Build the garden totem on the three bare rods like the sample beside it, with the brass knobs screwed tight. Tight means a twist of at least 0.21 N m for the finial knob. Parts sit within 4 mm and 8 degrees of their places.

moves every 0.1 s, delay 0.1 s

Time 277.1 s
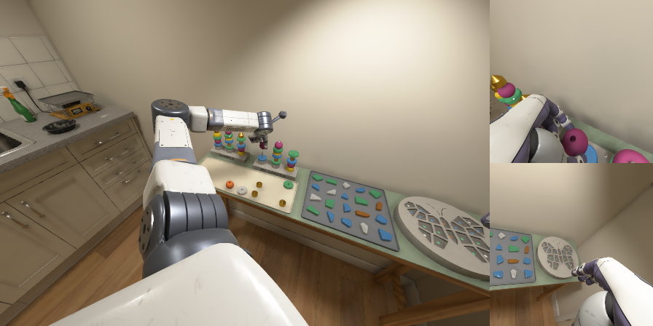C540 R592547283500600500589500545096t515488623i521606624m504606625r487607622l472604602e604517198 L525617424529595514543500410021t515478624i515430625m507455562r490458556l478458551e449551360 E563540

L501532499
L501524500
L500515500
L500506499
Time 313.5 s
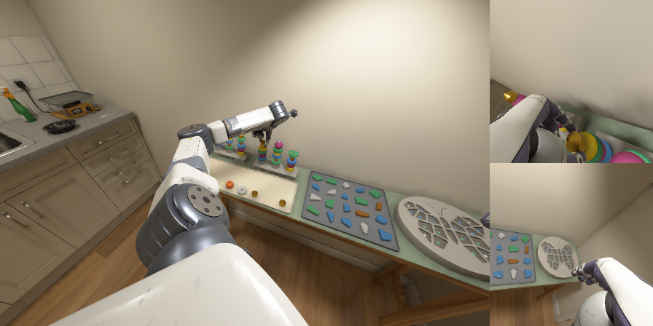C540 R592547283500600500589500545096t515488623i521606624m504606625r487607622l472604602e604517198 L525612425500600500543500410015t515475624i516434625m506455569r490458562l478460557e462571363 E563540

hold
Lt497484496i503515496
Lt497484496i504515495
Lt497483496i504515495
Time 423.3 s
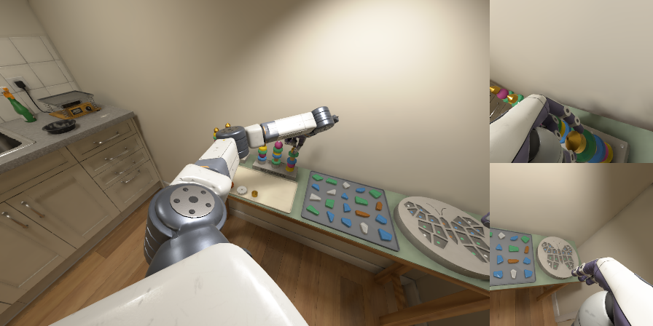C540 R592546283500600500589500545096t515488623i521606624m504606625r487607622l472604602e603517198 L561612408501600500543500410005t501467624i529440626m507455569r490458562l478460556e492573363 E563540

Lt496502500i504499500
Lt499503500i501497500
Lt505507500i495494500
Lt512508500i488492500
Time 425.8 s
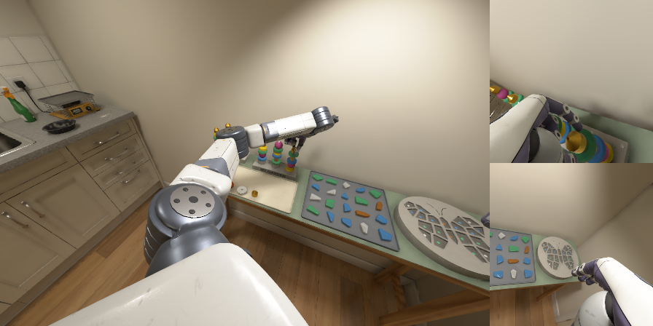C540 R592546283500600500589500545096t515488623i521606624m504606625r487607622l472604602e604517198 L561612408501600500543500410015t504474625i525434626m507455569r490458562l478460556e492573363 E563540

Lt509497499i493503499
Lt504489498i498512498
Lt502484496i501517496
Lt498485497i502517496
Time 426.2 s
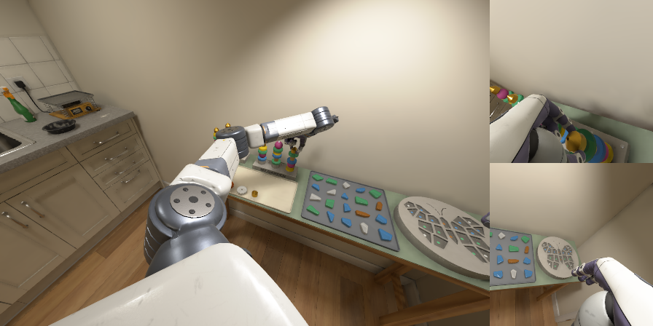C540 R592546283500600500589500545096t515488623i521606624m504606625r487607622l472604602e604517197 L561612408501600500543500410014t515474624i515434625m507455569r490458562l478460556e492573363 E563540

Li503516496
Lt497485496i504516495
Lt497484496i504516495
Lt497483496i504517494
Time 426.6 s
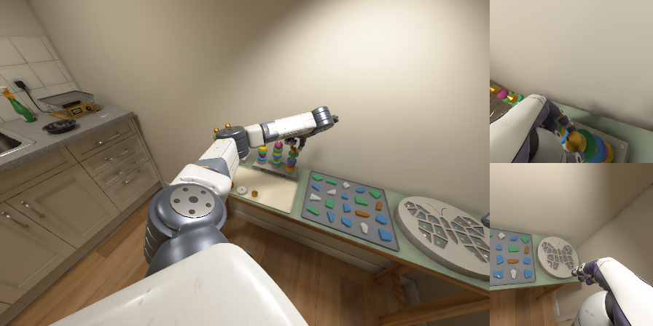C540 R592546283500600500589500545096t515488623i521606624m504606625r487607622l472604602e604517198 L561612408501600500543500410013t512473624i517435626m507455569r490458562l478460556e491573363 E563540

Lt498482497i504517495
Lt499481497i503517495
Lt501481497i501518495
Lt502482497
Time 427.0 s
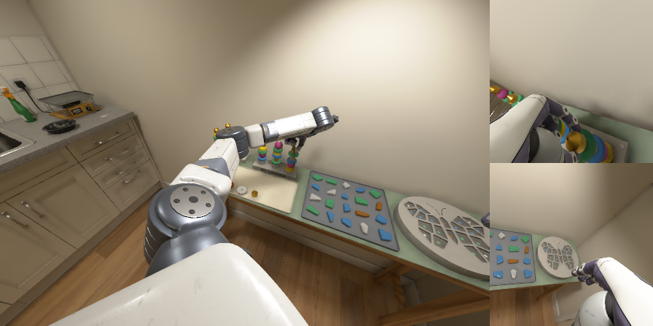C540 R592546283500600500589500545096t515488623i521606624m504606625r487607622l472604602e603517198 L561612408501600500543500410008t504470624i526438626m507455569r490458562l478460556e492573363 E563540

Lt496498500i502503500
Lt495501500i503500500
Lt496502500i504498499
Lt500504500i501496499
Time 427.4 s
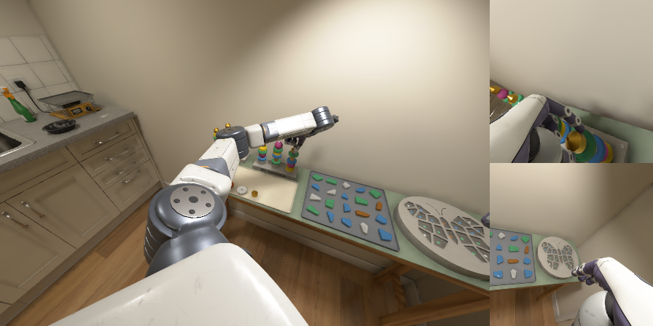C540 R592546283500600500589500545096t515488623i521606624m504606625r487607622l472604602e603517198 L561612408501600500543500410006t498468624i531440626m507455569r490458562l478460556e492573363 E563540

Lt507507500i494493500
Lt513509500i487492500
Lt515507500i485494500
Lt511501500i490500500
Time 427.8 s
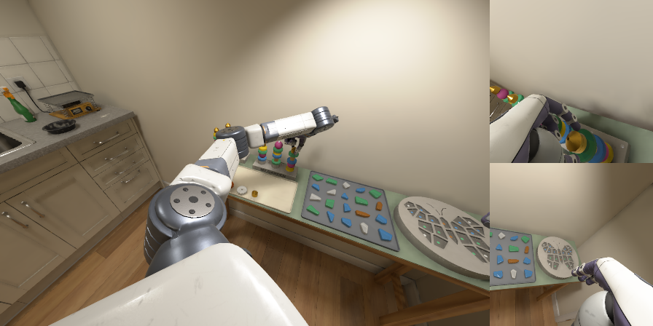C540 R592546283500600500589500545096t515488623i521606624m504606625r487607622l472604602e604517198 L561612408501600500543500410017t507476624i522432626m507455569r490458562l478460556e492573363 E563540

Lt506492499i496509499
Lt502485497i500516497
Lt501484496i502517496
Lt498485496
Lt497485496i503516495
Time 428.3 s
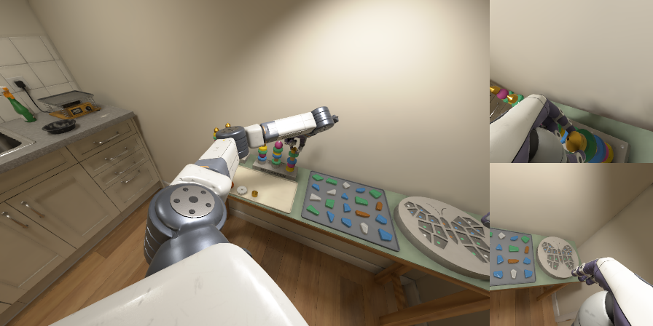C540 R592546283500600500589500545096t515488623i521606624m504606625r487607622l472604602e604517197 L561612408501600500543500410013t515474624i515435626m507455569r490458562l478460556e492573363 E563540

Lt497484496i505516495
Lt497483497
Lt498482497i505517495
Lt499482497i502517495
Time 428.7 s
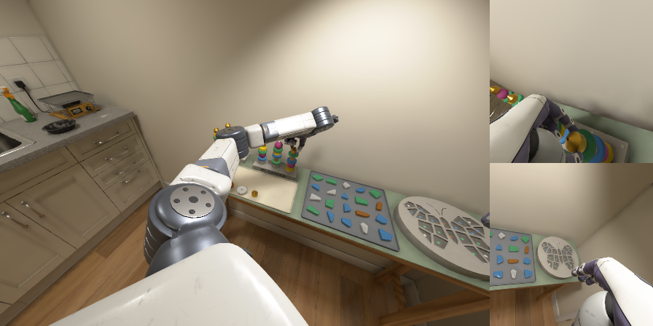C540 R592546283500600500589500545096t515488623i521606624m504606625r487607622l472604602e604517197 L561612408501600500543500410012t510473624i520436626m507455569r490458562l478460556e492573363 E563540

Lt500481497i501518495
Li499518495
Lt504483497
Lt497500500i503501500
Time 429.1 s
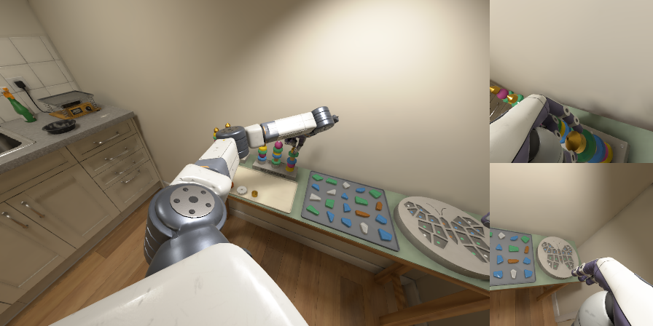C540 R592546283500600500589500545096t515488623i521606624m504606625r487607622l472604602e603517198 L561612408501600500543499410005t502468624i528440626m507455569r490458562l478460556e492573363 E563540

Lt495503500i503498499
Lt497504500i502496499
Lt503507500i496494500
Lt511508500i490492500
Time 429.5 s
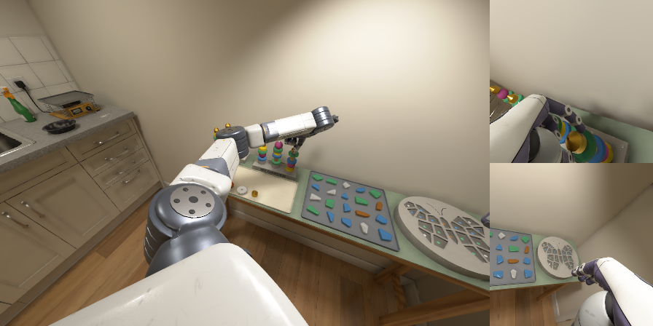C540 R592546283500600500589500545096t515488623i521606624m504606625r487607622l472604602e604517198 L561612408501600500543500410007t497469624i532440625m507455569r490458562l478460556e492573363 E563540

Lt515508500i485493500
Lt513503500i488497500
Lt508496499i494505499
Lt504487498i499513498
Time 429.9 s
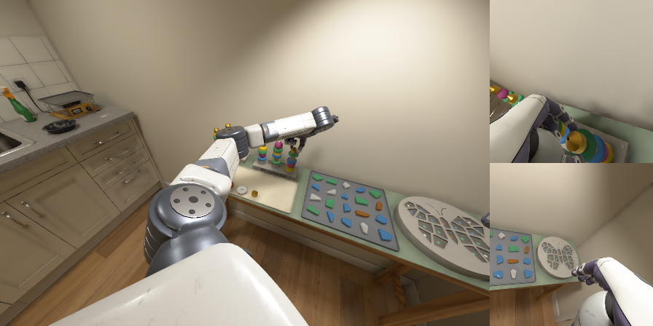C540 R592546283500600500589500545096t515488623i521606624m504606625r487607622l472604602e604517198 L561612408501600500543500410019t512477624i517431625m507455569r490458562l478460556e492573363 E563540

Lt502483497i502517497
Lt498485497i502516496
Li503516495
L500501500t497485496
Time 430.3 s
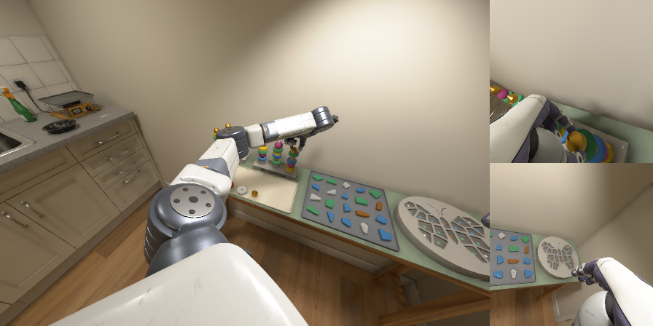C540 R592546283500600500589500545096t515488623i521606624m504606625r487607622l472604602e604517198 L561612408501600500543500410013t515473624i516435626m507455569r490458562l478460556e492573363 E563540

Lt497484496i504517495
Lt497483496i504517495
Lt498482497i504517495
Lt499482497i502518495
